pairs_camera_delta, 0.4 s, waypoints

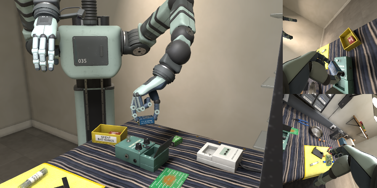R -219 -75 589, 0 97 26, 17 26 -95, 81, tips 13 -10 103, 18 89 104, 3 90 105, -11 90 102. L 12 65 668, 4 100 6, 98 -5 21, 26, tips 13 -13 104, 12 -66 105, 6 -38 53, -8 -36 48. Camera 348, 0 -96 -26

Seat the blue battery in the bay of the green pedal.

R: position x=+0 y=+0 z=+0 rotation rx=+0.1 ry=+0.0 rz=+0.0 | L: position x=+18 y=+20 z=-47 rotation rx=+0.0 ry=-25.6 rz=-6.7 grip=-15 thumb thumb_x=+1 thumb_y=-13 thumb_z=-2 index index_x=+1 index_y=+13 index_z=-2 middle middle_x=+0 middle_y=+0 middle_z=+0 ring ring_x=+0 ring_y=+1 ring_z=+1
